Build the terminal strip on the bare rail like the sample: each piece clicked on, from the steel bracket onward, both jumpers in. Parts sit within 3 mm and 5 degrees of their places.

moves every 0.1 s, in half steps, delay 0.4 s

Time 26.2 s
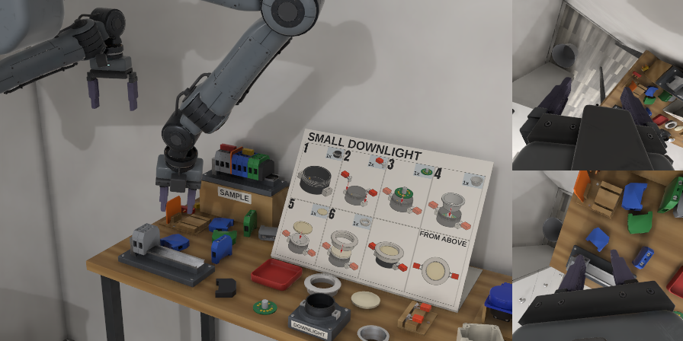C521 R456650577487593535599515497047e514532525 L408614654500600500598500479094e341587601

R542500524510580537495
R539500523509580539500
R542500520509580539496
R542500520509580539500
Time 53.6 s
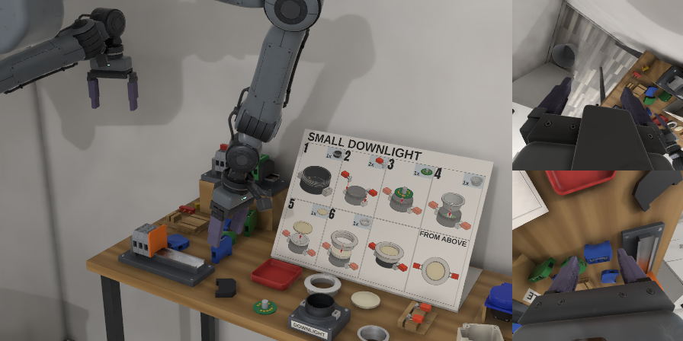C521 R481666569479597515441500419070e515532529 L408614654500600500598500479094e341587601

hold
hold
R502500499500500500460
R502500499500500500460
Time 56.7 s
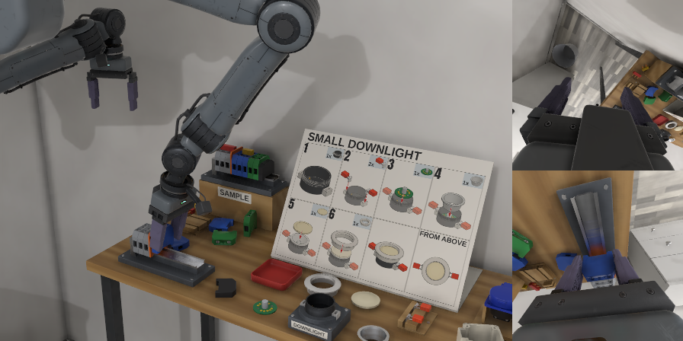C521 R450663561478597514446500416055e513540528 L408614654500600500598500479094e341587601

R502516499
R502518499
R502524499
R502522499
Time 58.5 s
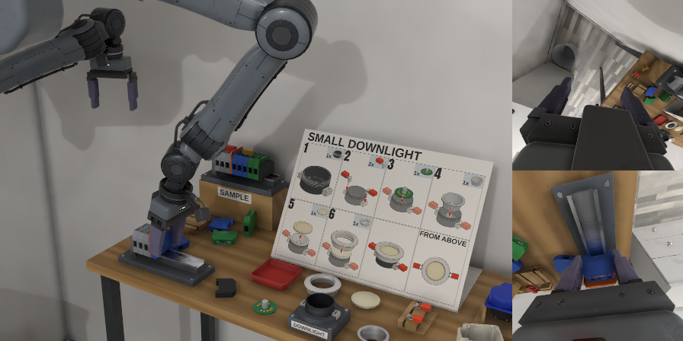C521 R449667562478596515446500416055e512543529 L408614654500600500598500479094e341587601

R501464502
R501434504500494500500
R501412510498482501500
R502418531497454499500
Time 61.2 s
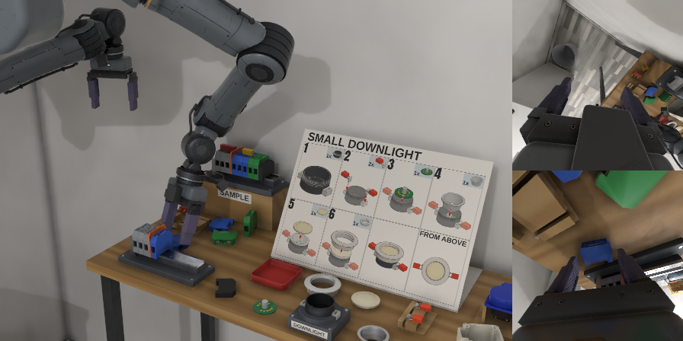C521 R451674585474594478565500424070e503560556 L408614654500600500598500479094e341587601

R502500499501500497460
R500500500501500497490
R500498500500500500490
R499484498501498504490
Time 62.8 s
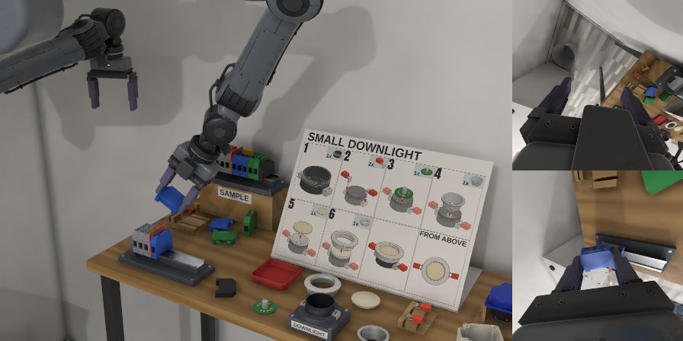C521 R452644575446582517577557471055e516524528 L408614654500600500598500479094e341587601

R504530467577460489500
R504546467576460487500
R503556470574462488500
R497562478562470490500e467606509
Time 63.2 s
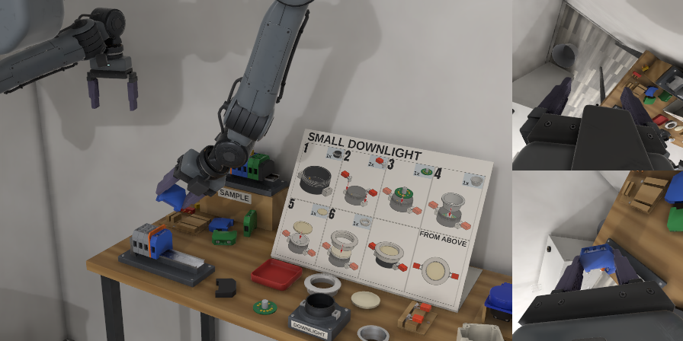C521 R453640568434563541575558531055e516521525 L408614654500600500598500479094e341587601

R489564487546478491500e463598510
R485554501523488494500
R487540506
R496520506
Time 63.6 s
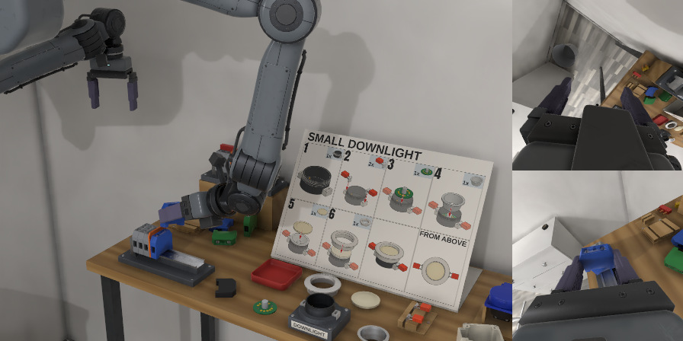C521 R454649561424542550562520576055e512539524 L408614654500600500598500479094e341587601

hold
hold
hold
R500500500
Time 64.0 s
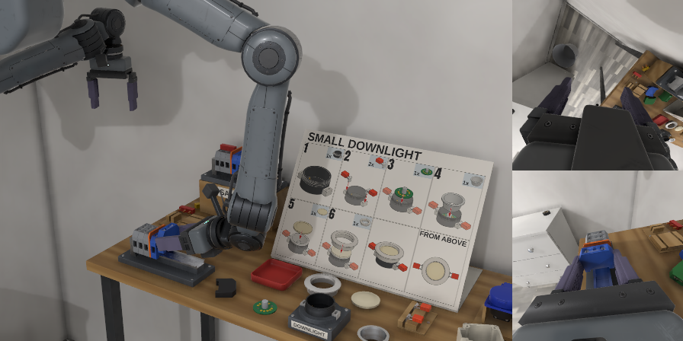C521 R451661560421534550554500584055e506556526 L408614654500600500598500479094e341587601

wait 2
R497506503
R495512504499500498500
R495512504
R498512501
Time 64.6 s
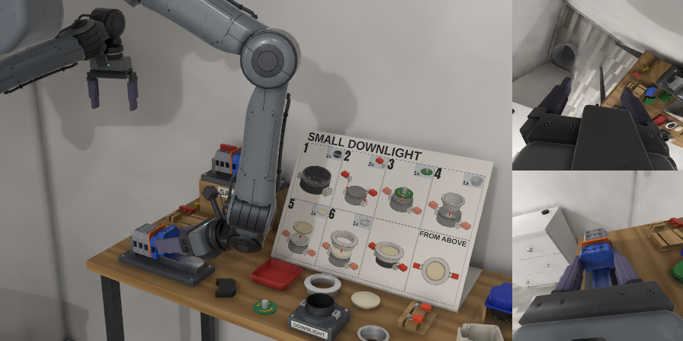C521 R451662560421535550554501584055e505556526 L408614654500600500598500479094e341587601

R500514500
R500516500
R502518499
R502522499
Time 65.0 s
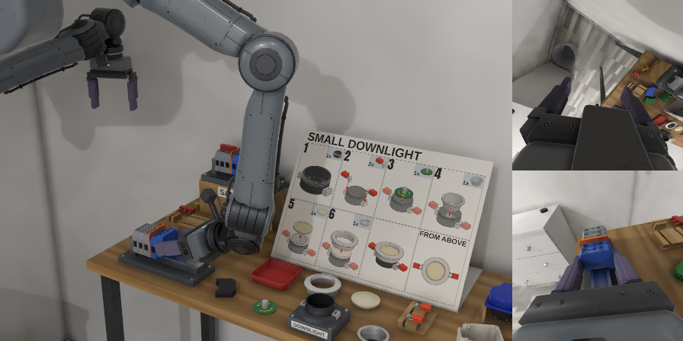C521 R451664561421535550554500584055e505558527 L408614654500600500598500479094e341587601

hold
hold
hold
R502508499499500496500
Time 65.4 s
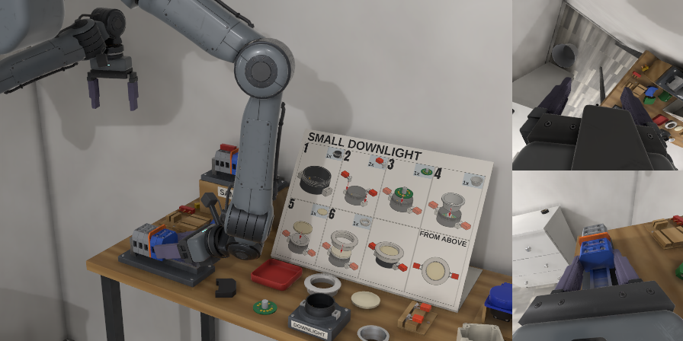C521 R450665561420533550553500585055e503561526 L408614654500600500598500479094e341587601

R500498500499500498500
R500496500500500500500
hold
hold
hold
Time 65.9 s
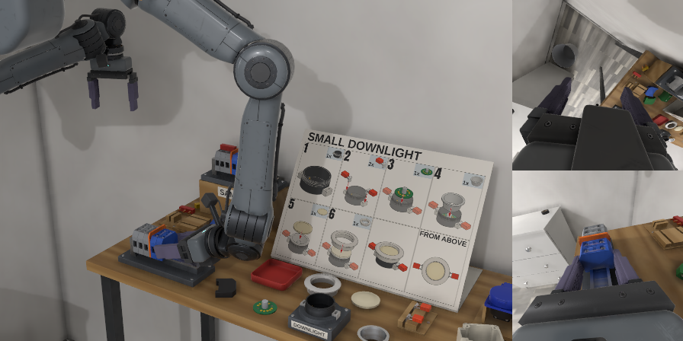C521 R450665561420533550553500585055e503561526 L408614654500600500598500479094e341587601

R500496500500500500515
hold
hold
hold
hold
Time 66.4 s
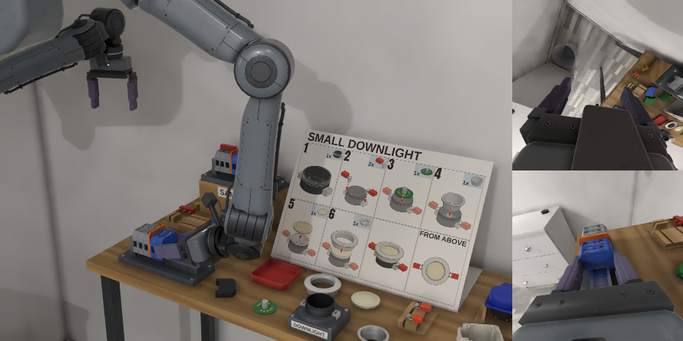C521 R450665561420533550553500585055e503561526 L408614654500600500598500479094e341587601

hold
R500498500
R500486500
R503470503498500501500
R508446516489502497500
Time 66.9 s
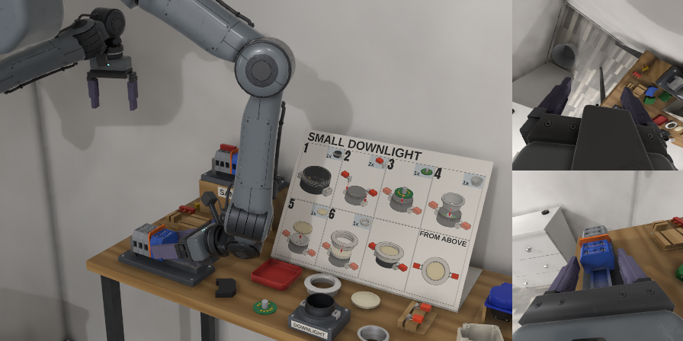C521 R450664561420533550553500585070e503560526 L408614654500600500598500479094e341587601

R513430534478504491500
R523430556462506481500
R524442572449504475500
R525460574447498467500
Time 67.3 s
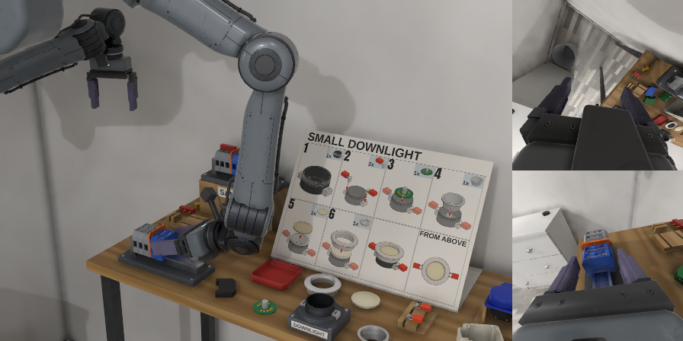C521 R450661561420533550553501585070e505557526 L408614654500600500598500479094e341587601

R526478571449490462500
R529494568458482455500
R532506565465478451500
R532516563472474448500
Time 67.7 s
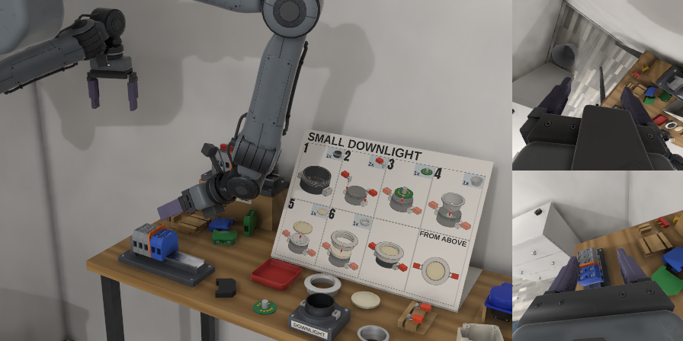C521 R454647573428556541558516580070e515531528 L408614654500600500598500479094e341587601

R534526563480470446500
R534536563485468444500
R531542561492466444500
R528546558497466446500
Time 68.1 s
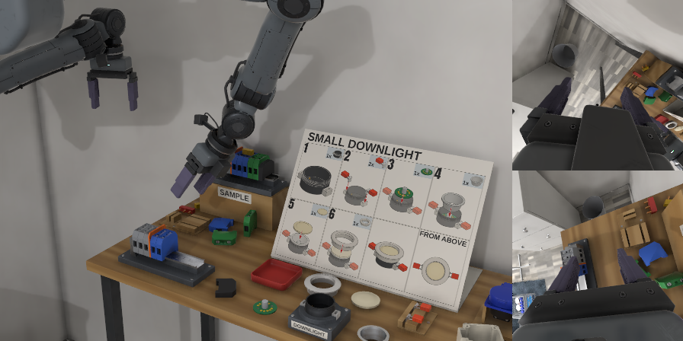C521 R461644588450586511556523580070e516528534 L408614654500600500598500479094e341587601

R524544553498470450500
R517534539500478462500
R508524523501486477500
R505514509500492487500
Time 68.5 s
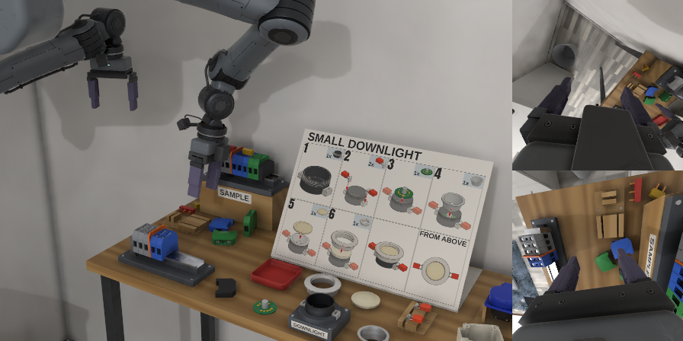C521 R468651601489599494543510590070e512543554 L408614654500600500598500479094e341587601

hold
hold
hold
hold
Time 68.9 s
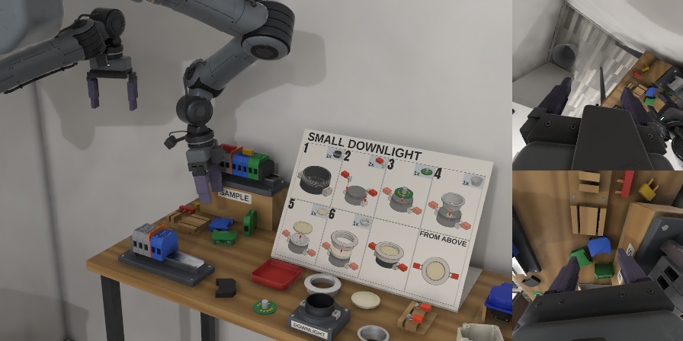C521 R473658610518598494528500596070e505552569 L408614654500600500598500479094e341587601

hold
R497502499
hold
hold
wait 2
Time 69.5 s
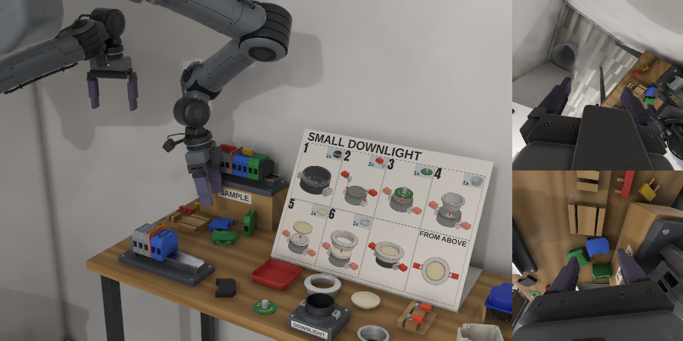C521 R473659610520598495526500596070e504552570 L408614654500600500598500479094e341587601

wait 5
R502498499
hold
R501500502
hold
R500504500
R500520500
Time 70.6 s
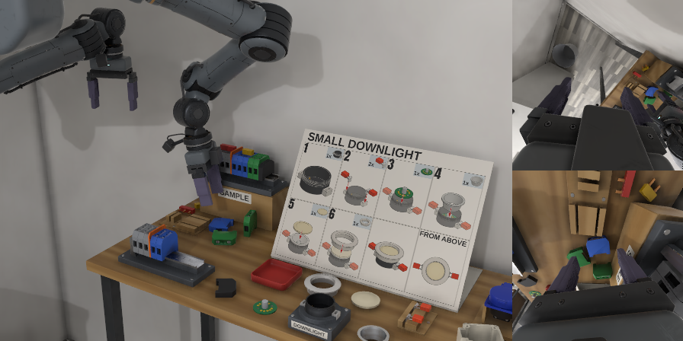C521 R473659610520598495526500596070e504552569 L408614654500600500598500479094e341587601

R500538500
R500544500
R500544500
R500546500
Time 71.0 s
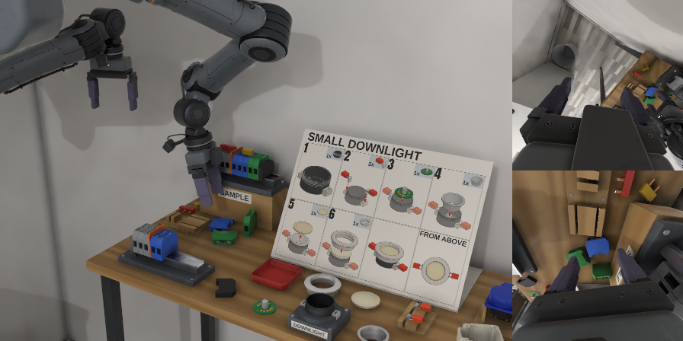C521 R473659610520598495526500596070e504552569 L408614654500600500598500479094e341587601

R500544500
R500534500
R501520502500500500460
R500508500500500500460
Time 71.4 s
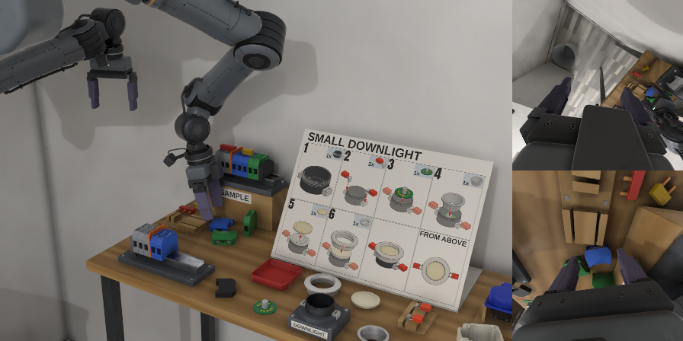C521 R473669610520598494527500596070e501556571 L408614654500600500598500479094e341587601

R500502500501500502460
hold
R500500500500500500460
R498500501500500500490
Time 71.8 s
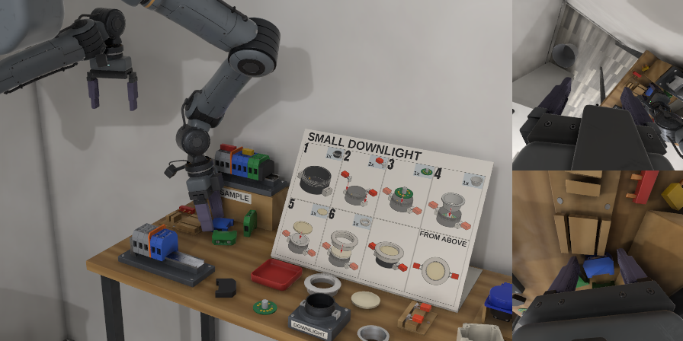C521 R473676610520598494526500596070e498560572 L408614654500600500598500479094e341587601

R497498499500500500490
R496484493500500500490
R490470482
R470464455
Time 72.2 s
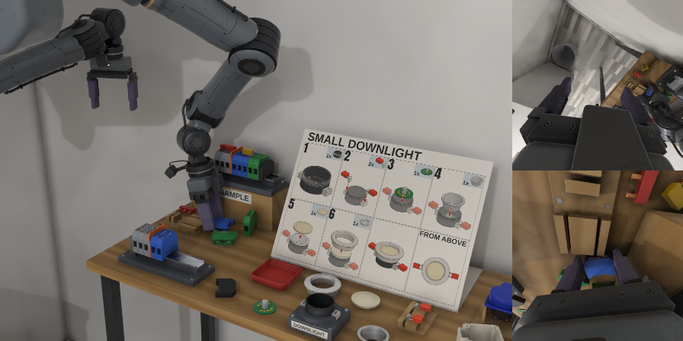C521 R473676610520598494526500596055e498560571 L408614654500600500598500479094e341587601

R451466423
R441484404
R441504406
R459520434
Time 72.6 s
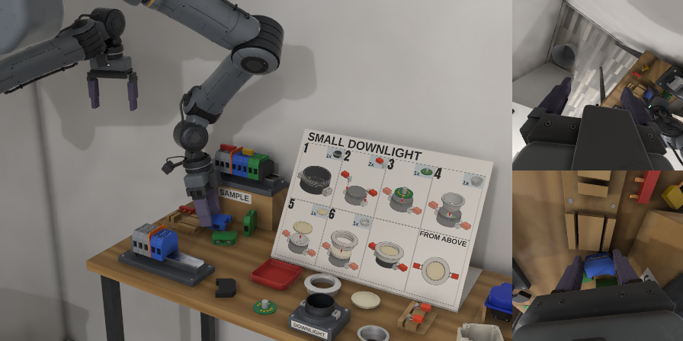C521 R471671607520598495526500596055e500558570 L408614654500600500598500479094e341587601

R478532465
R492532488
R497526497
R500514500
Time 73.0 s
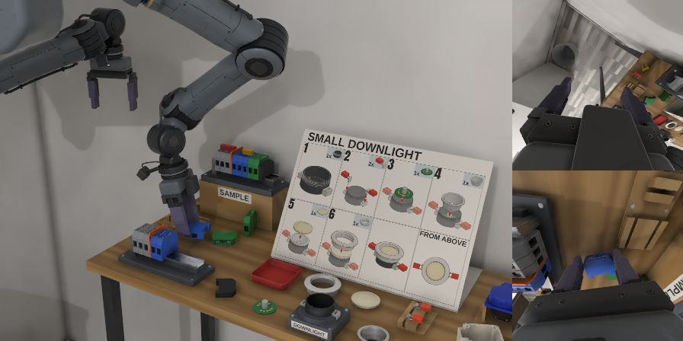C521 R458669588520598495526500596055e502559563 L408614654500600500598500479094e341587601

hold
hold
R500500500500500500515
hold
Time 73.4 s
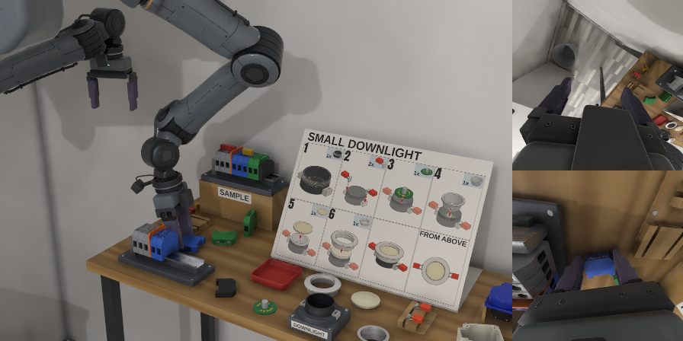C521 R457676585520598494527500596055e500563562 L408614654500600500598500479094e341587601

hold
hold
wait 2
R502498499
R504492499499500498500
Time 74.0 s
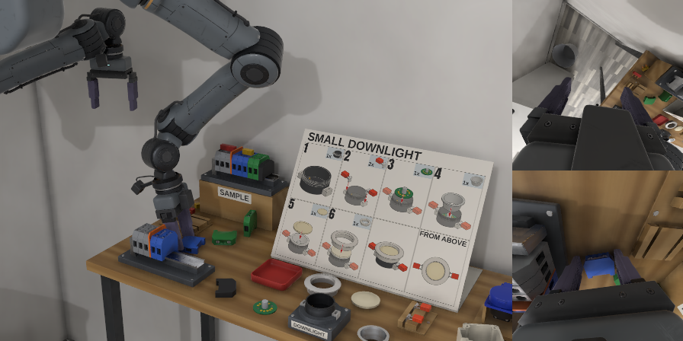C521 R457676585520598494527500596066e500563562 L408614654500600500598500479094e341587601

R508482497498500494500
R517470494496500489500
R527466493497500484500
R528482495497500484500
R522500495496500487500
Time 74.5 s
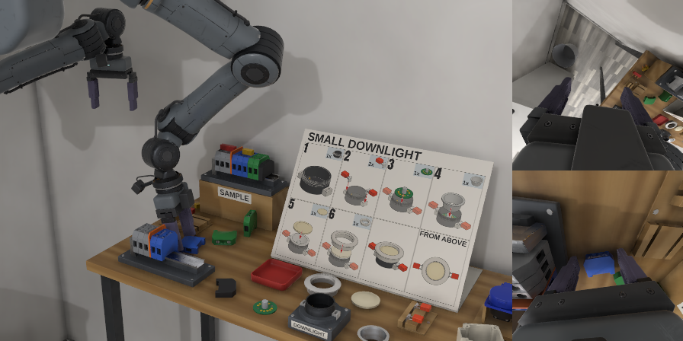C521 R457675585520598494526500596070e500563562 L408614654500600500598500479094e341587601

hold
R502502499
hold
hold
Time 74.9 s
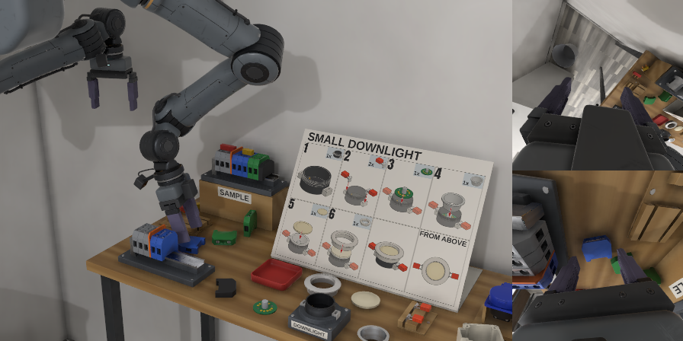C521 R462669583530595492526500596070e500562564 L408614654500600500598500479094e341587601

hold
hold
hold
R498518501500502500500
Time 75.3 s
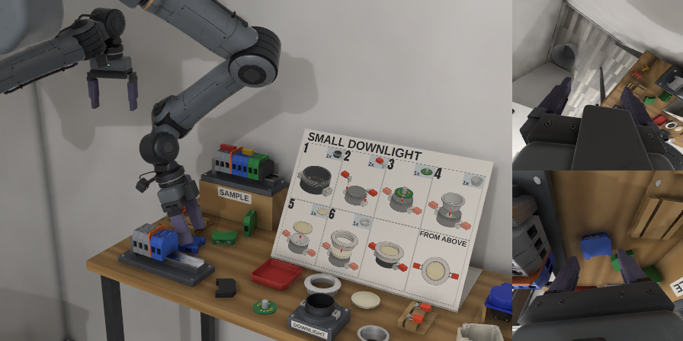C521 R463670583533594491526500596070e499563565 L408614654500600500598500479094e341587601

R498534501
R498532501
R498520501502500499460
R500510500502500499460
R500504500500500500460
hold
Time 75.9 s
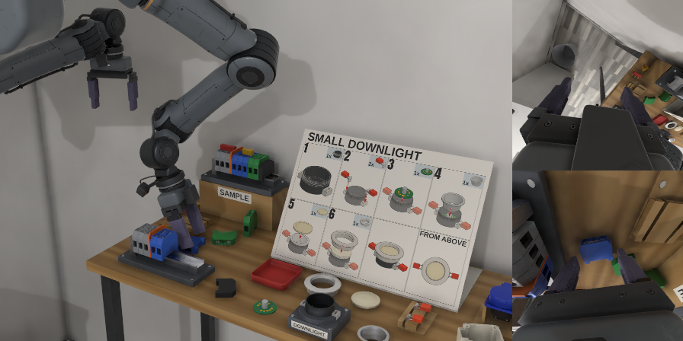C521 R463674583533594490527500596070e497565565 L408614654500600500598500479094e341587601

hold
R502498499500500500460
R501496497500500500490
R499484498501502502490
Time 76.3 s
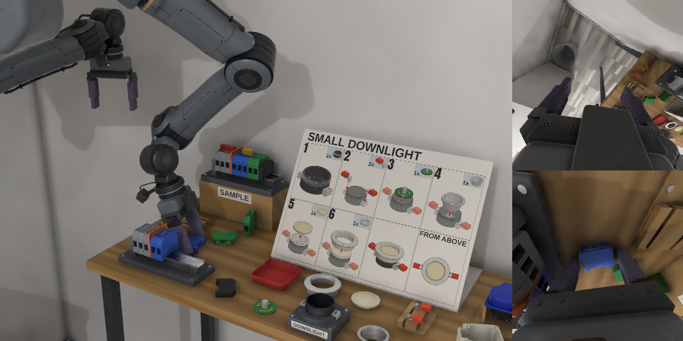C521 R463677583533594491527500596070e496566565 L408614654500600500598500479094e341587601

R499468496500506506490
R497444484499520522500
R493424473497536537500
R492412465498544545500
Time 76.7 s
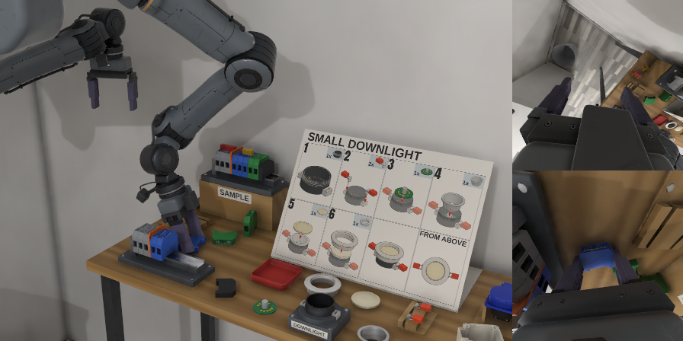C521 R463676583533594491527500596055e497566565 L408614654500600500598500479094e341587601

R488410464500546551500
R487420466507544552500
R487434468516542554500
R489448472524536553500
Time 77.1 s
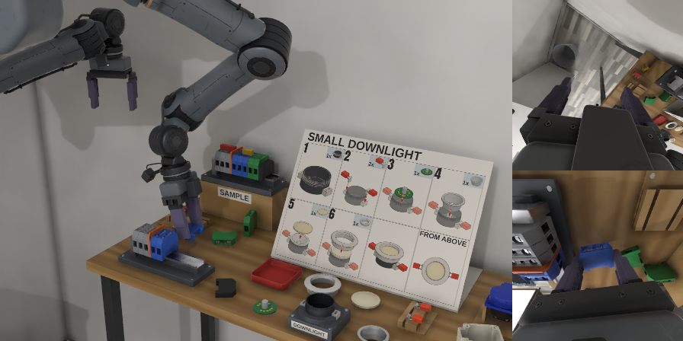C521 R462665580516598487541506591055e505556558 L408614654500600500598500479094e341587601

R491460473532530551500
R492474475541524547500
R496488474546516544500
R499506473551508540500
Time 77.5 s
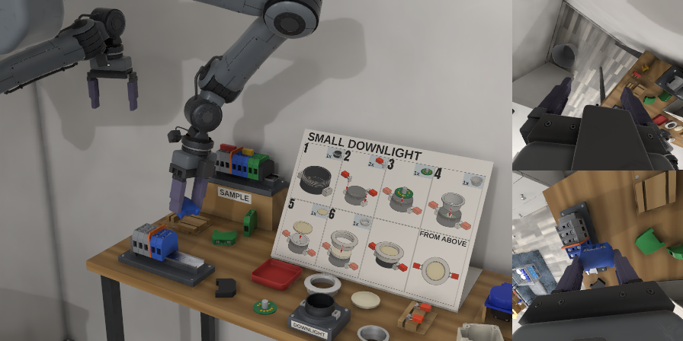C521 R460648572475596493564522574055e516532535 L408614654500600500598500479094e341587601

R501524470556500536500
R501542466559492531500
R498558463559486527500
R491566472549486520500
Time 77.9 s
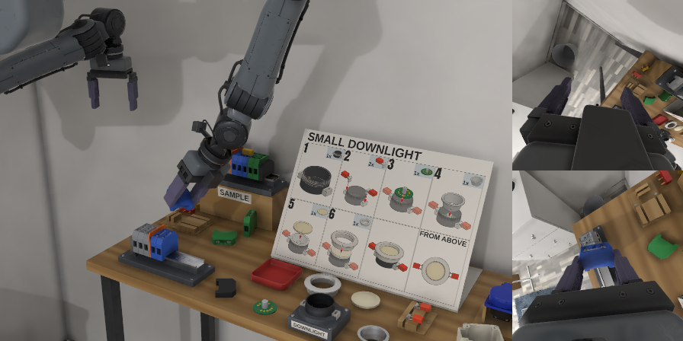C521 R458642566444579524567526569055e516517524 L408614654500600500598500479094e341587601

R482566485531490511500
R482556497516494505500
R487540504
R495520504
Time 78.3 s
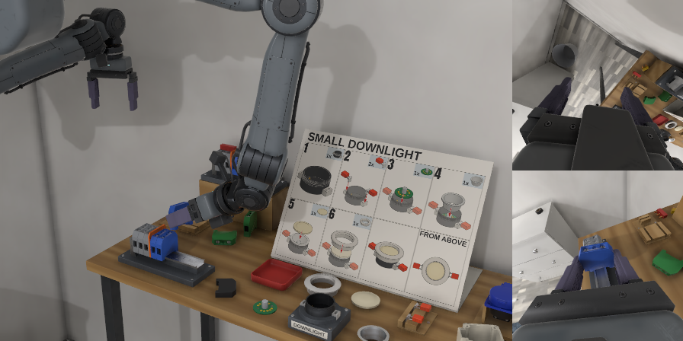C521 R458650559426546548558510581055e513538526 L408614654500600500598500479094e341587601

R501506502
hold
hold
hold
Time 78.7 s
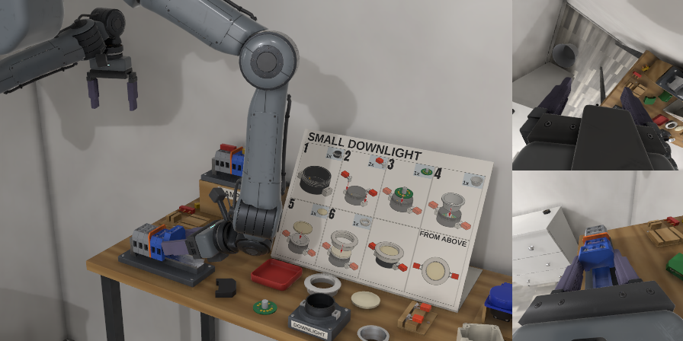C521 R455662558420534550554500584055e504558526 L408614654500600500598500479094e341587601

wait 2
R495504504
R493508504499500498500
R495512504
R498512501
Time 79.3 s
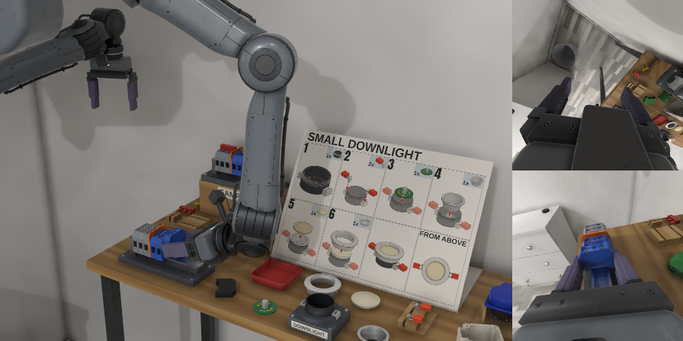C521 R455663558421534550554500584055e504558526 L408614654500600500598500479094e341587601

R499514498
R500516500
R502518499
R502520499
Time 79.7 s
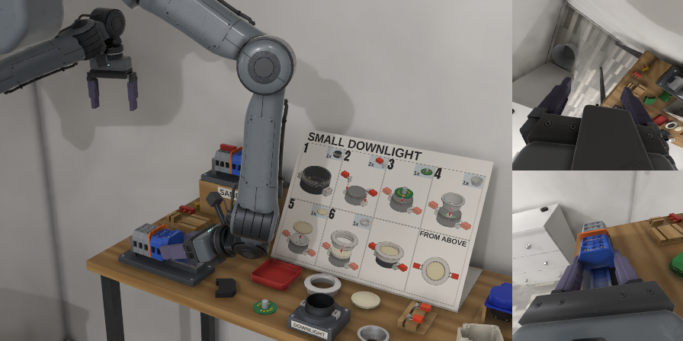C521 R454665559421535550554500584055e504559527 L408614654500600500598500479094e341587601

R502522499
hold
hold
R500508500497500497500
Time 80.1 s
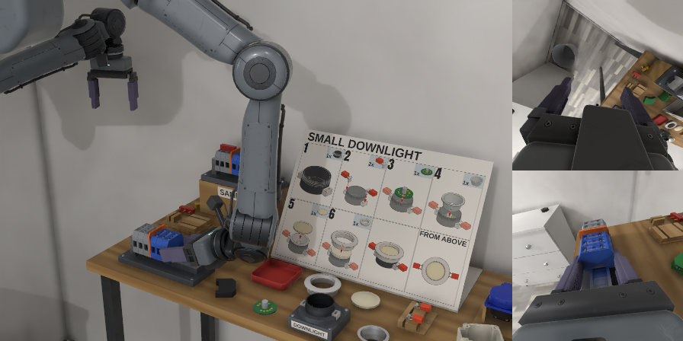C521 R453666559420533551554500584055e502562526 L408614654500600500598500479094e341587601

R500498500499500498500
R500496500
R500496500500500500500
hold
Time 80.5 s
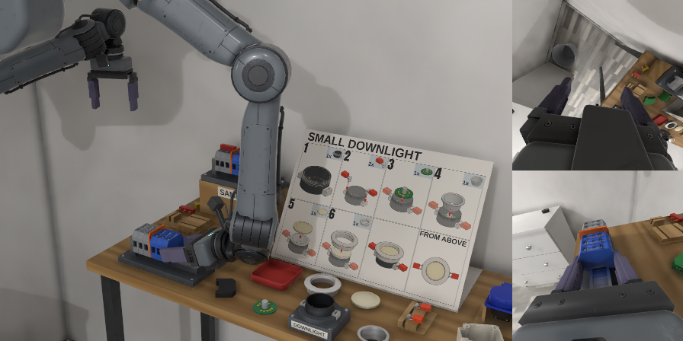C521 R453666559420532551553500584055e501563526 L408614654500600500598500479094e341587601

hold
R500496500500500500515
hold
hold
hold
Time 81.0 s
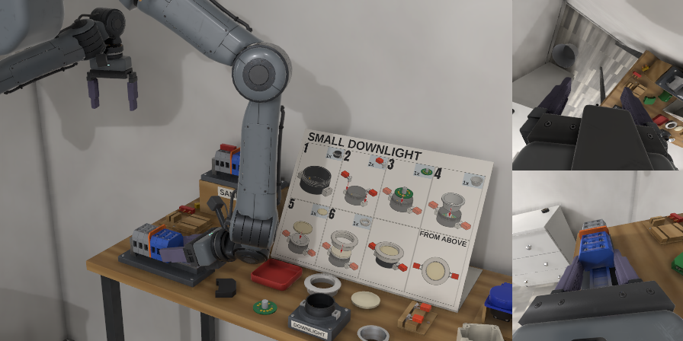C521 R453666559420533551554500584055e502562526 L408614654500600500598500479094e341587601

hold
hold
R502498499
R502484499e511486509
R500462500
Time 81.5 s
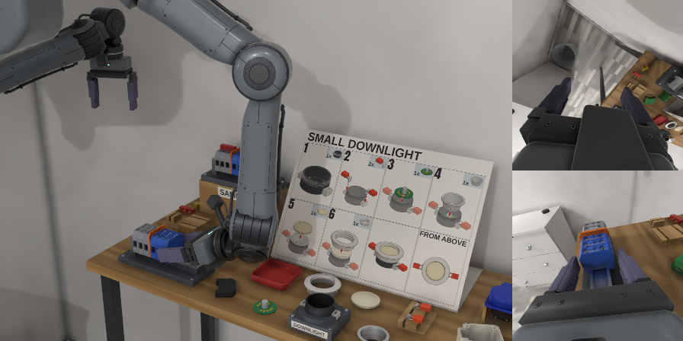C521 R453665559420532551553500585070e502562526 L408614654500600500598500479094e341587601

R501430502
R503408503497504503500
R511424513482522516500
R515458525468542530500
